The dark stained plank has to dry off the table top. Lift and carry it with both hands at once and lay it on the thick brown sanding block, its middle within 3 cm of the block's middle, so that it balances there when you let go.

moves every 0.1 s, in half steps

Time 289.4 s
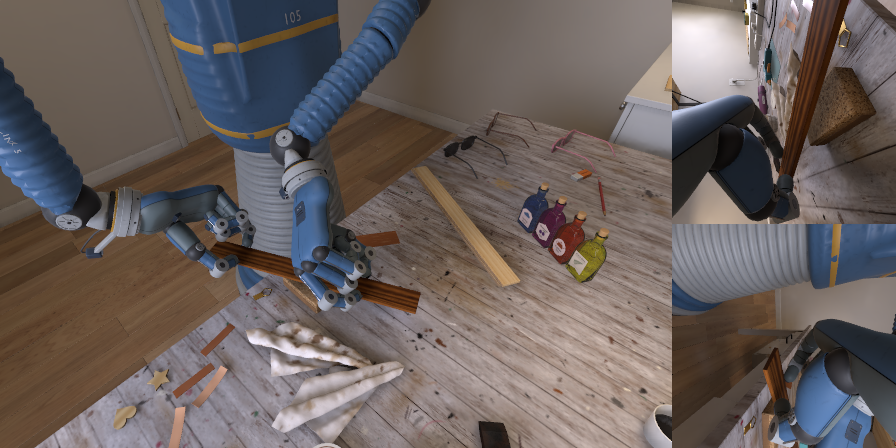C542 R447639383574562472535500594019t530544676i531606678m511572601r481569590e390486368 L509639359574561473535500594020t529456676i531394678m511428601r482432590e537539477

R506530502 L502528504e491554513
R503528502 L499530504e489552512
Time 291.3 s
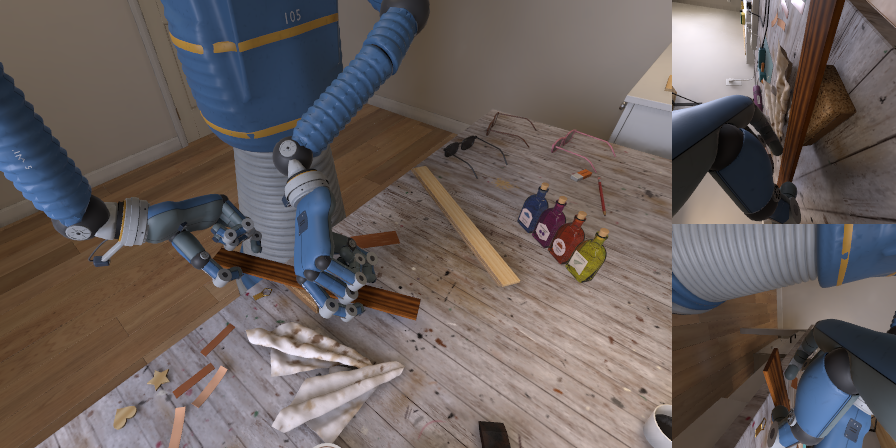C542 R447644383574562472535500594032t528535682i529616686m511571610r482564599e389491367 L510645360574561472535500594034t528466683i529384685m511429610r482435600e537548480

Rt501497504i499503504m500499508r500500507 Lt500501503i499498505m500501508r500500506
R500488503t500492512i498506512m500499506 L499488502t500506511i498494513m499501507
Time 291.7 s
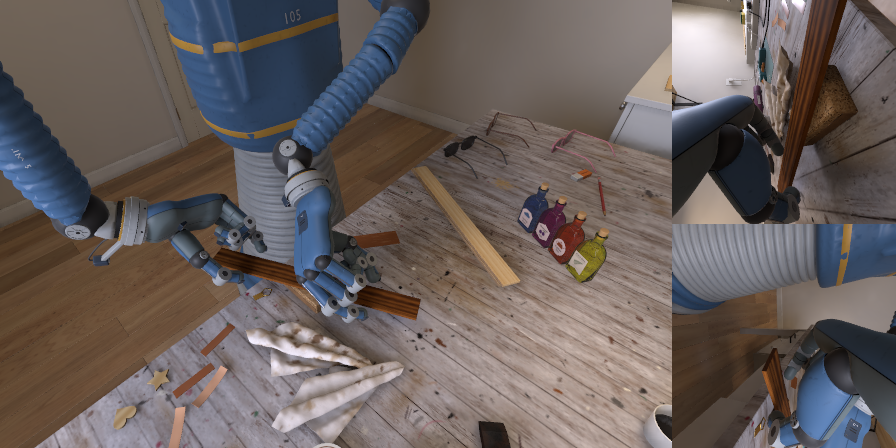C542 R447643383574562472535500594045t528526693i527625697m511570619r482564606e390490367 L510644360574561472535500594045t528473694i527375698m510430619r482435606e537547480

R493444503t502483504i500518502 L504442508t499519504i500482502
R481416499t503489501 L513418519t500511501e536456501
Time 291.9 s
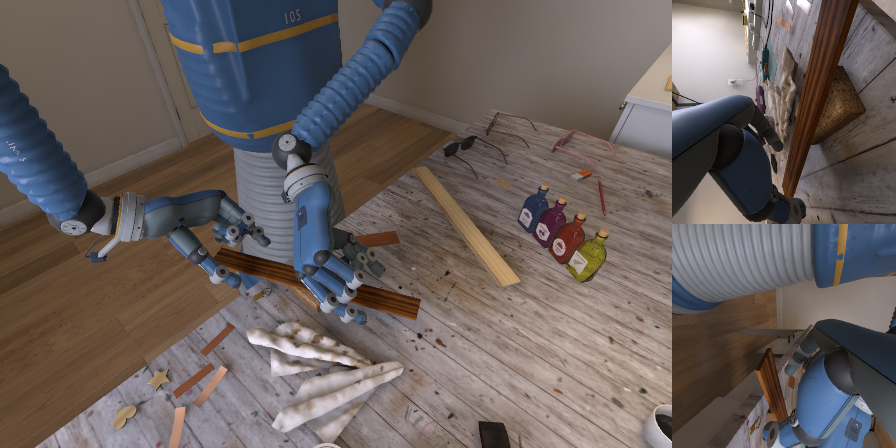C542 R447640383573562472535500594065t527513697i527638699m511570619r482564606e390487368 L510640360574561472535500593067t527489698i527363699m511430619r482435606e539544480

R466396493t503493501 L524398532t500504500e556442508
R442390485t499496500 L543390550t500502500e579436520
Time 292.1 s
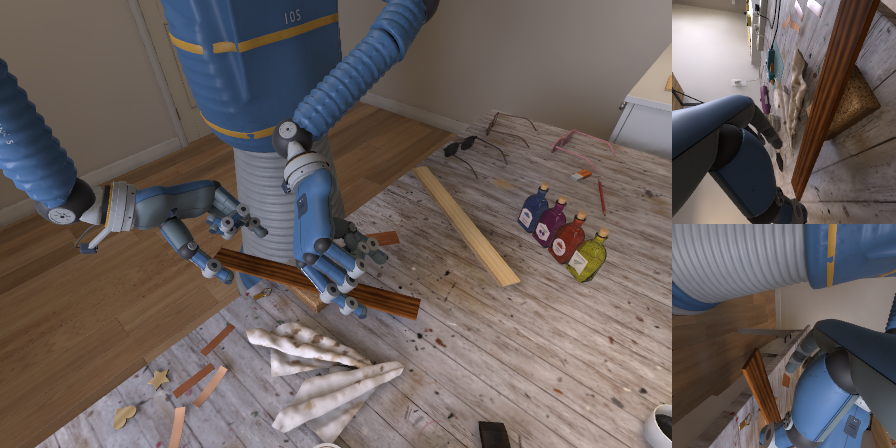C542 R445633382573562472535500593072t530508698i527643699m511570619r482564606e391480370 L511634361574561472536500593072t527492698i527357700m511430620r482435606e543540480

R422394481t496498500 L556394565t499501500
R408412478 L567410578
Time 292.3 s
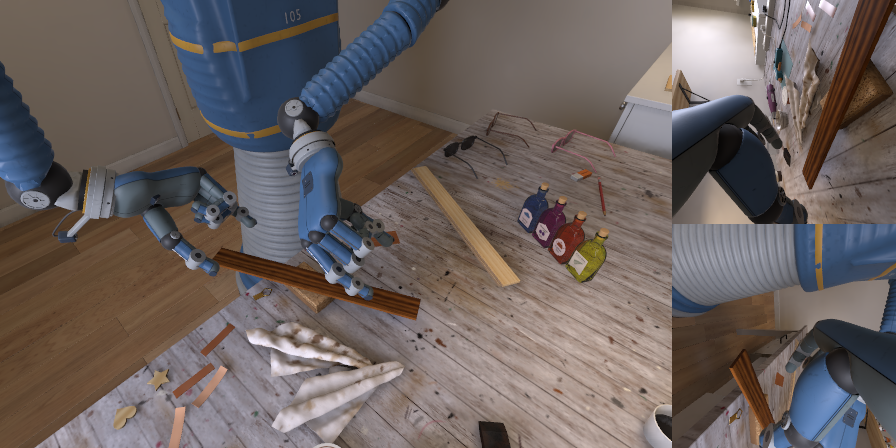C542 R441626381573562472535501594074t529507698i527643699m511570619r482564606e391472372 L513627364573562471536501593073t527493698i526357700m511430620r482435606e551534483

R402430476t498500500 L569428579e584444538
R415450478 L560448568
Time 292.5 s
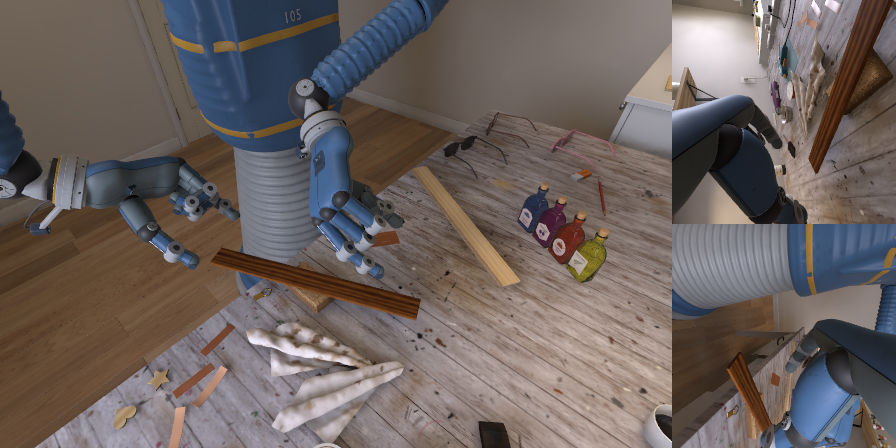C542 R432618379573562472535500594074t526506698i527643699m511570619r482564606e391467374 L520619372573562470537501593074t526493698i526357700m511430620r482435606e559529486

R435466485 L546466553
R461480492 L528480533
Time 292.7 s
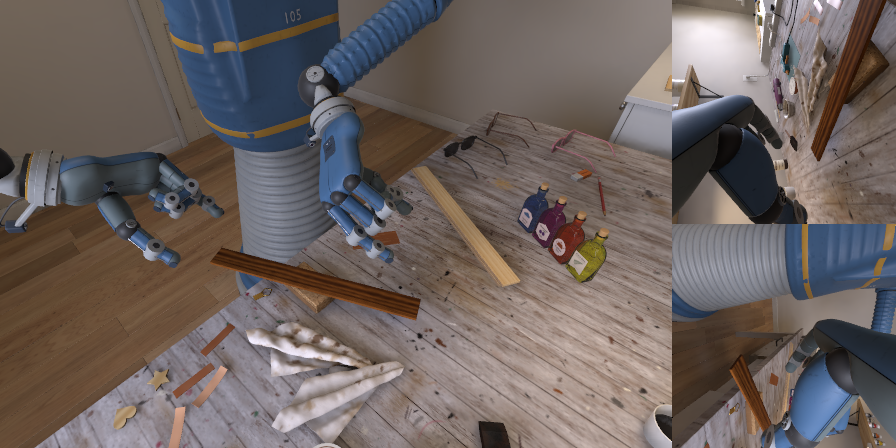C542 R426615377573562473535500594074t526506698i527643699m511570619r482564606e390465375 L524615377573562470537501593074t526493698i526357700m511430620r482435606e565526489

R481490496 L516490519
hold
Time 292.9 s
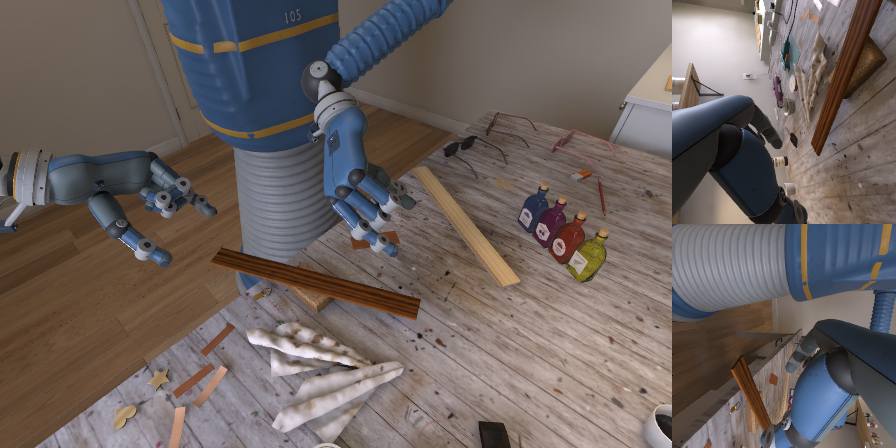C542 R424614377574562472535500594074t526506698i527643699m511570619r482564606e389465376 L525615378573562471536501593074t526493698i526357700m511430620r482435606e566525490

hold
hold
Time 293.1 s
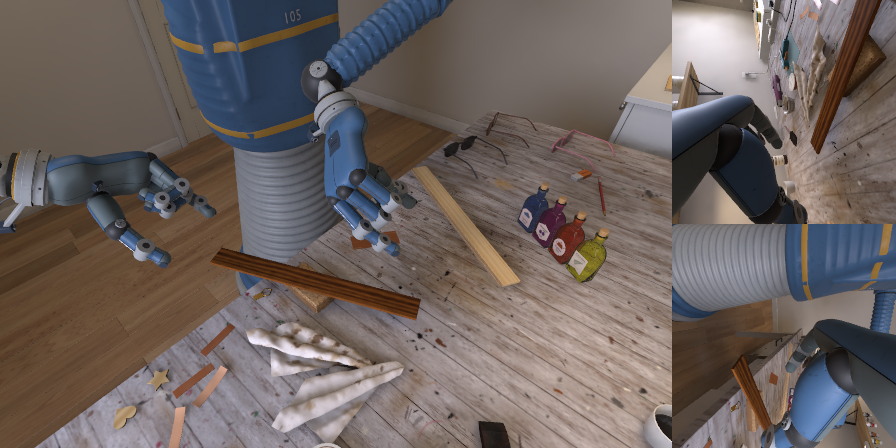C542 R423614376574562472535500594074t526506698i527643699m511570619r482564606e389465376 L526615379574562472536500593074t526493698i526357700m511430620r482435606e566524490

hold
hold
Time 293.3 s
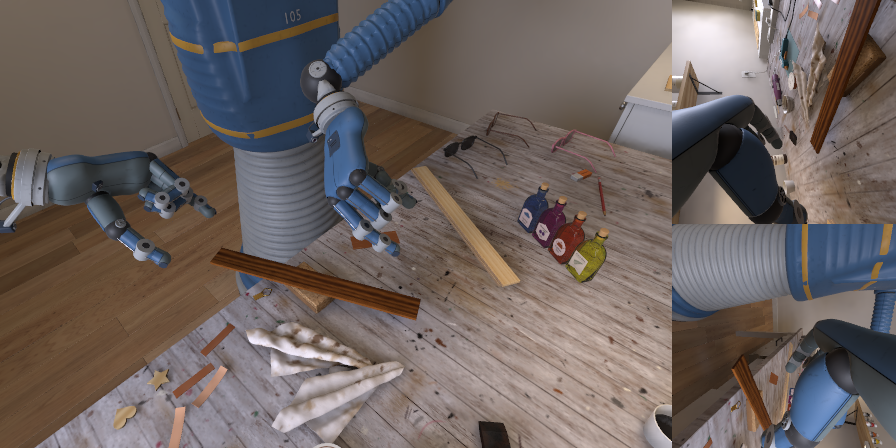C542 R423614376574562472535500594074t526506698i527643699m511570619r482564606e389465376 L526615379574561472535500594074t526493698i526357700m511430620r482435606e566524490

hold
L501494506
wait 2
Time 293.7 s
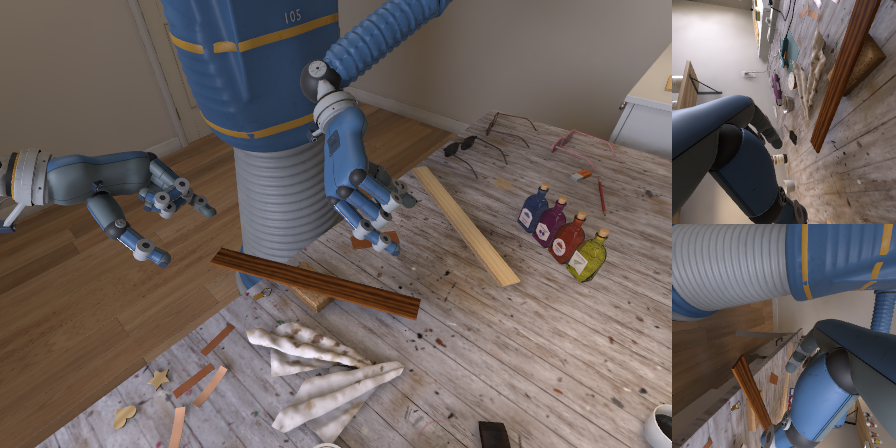C542 R423614376574562472535500594074t526506698i527643699m511570619r482564606e389465376 L526614379574561472535500594074t526493698i526357700m511430620r482435606e566524490

hold
hold
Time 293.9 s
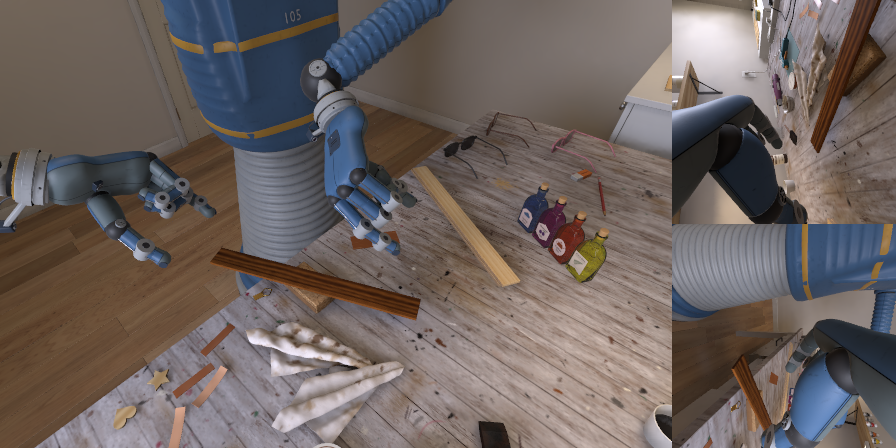C542 R423614376574562472535500594074t526506698i527643699m511570619r482564606e389465376 L526614379574561472535500594074t526493698i526357700m511430620r482435606e566524490

L500496503
hold
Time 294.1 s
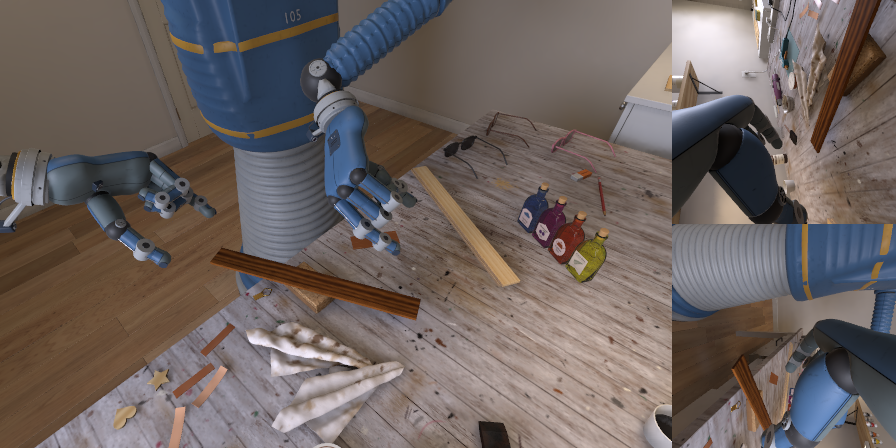C542 R423614376574562472535500594074t526506698i527643699m511570619r482564606e389465376 L526614379574561472535500594074t526493698i526357700m511430620r482435606e566524490

hold
hold
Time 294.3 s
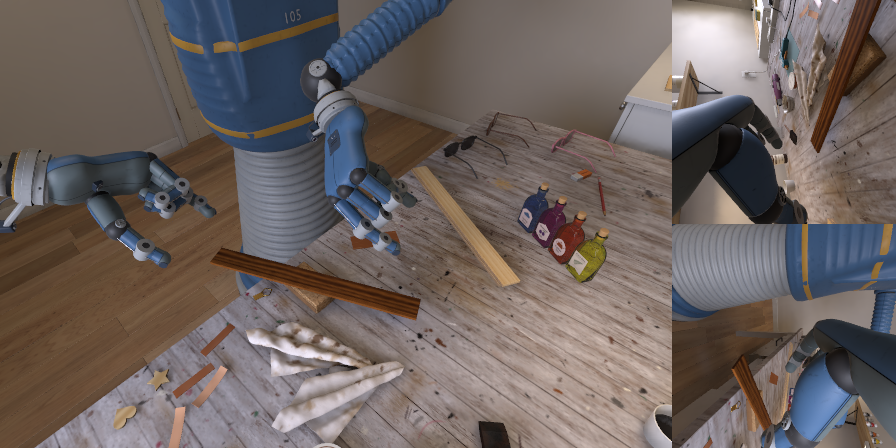C542 R423614376574562472535500594074t526506698i527643699m511570619r482564606e389465376 L526614379574561472535500594074t526493698i526357700m511430620r482435606e566524490

hold
hold
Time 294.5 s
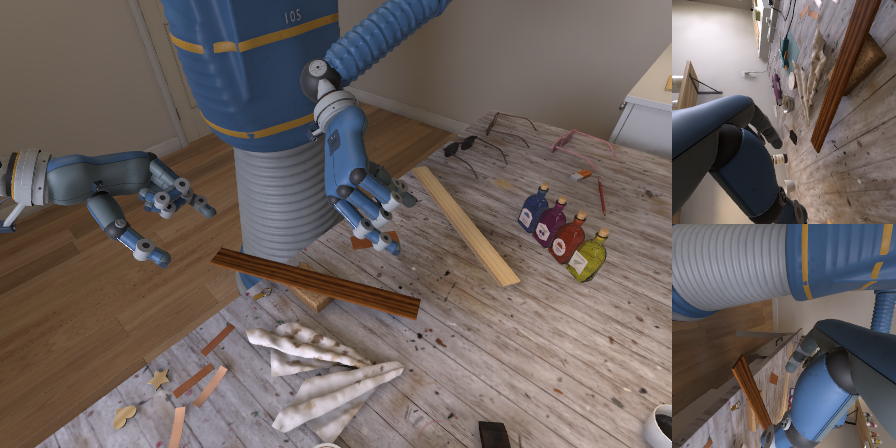C542 R423614376574562472535500594074t526506698i527643699m511570619r482564606e389465376 L526614379574561472535500594074t526493698i526357700m511430620r482435606e566524490

done
